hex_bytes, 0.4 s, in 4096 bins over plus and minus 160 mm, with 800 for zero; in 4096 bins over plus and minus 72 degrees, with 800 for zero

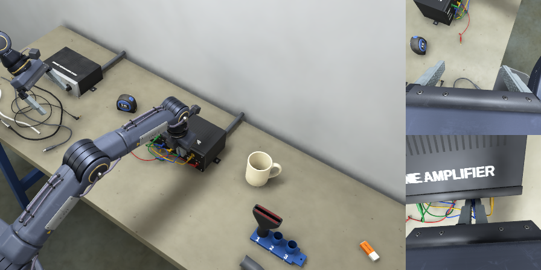R -32 1159 919, 8 99 11, 81 0 -58, 6. L -439 996 992, 58 79 -20, -32 0 -95, 110. Camera 1233, 3 76 65, 100 -3 0

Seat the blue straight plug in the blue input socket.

7C87F97FC8067F67FEFF37FF7F8802800800800000
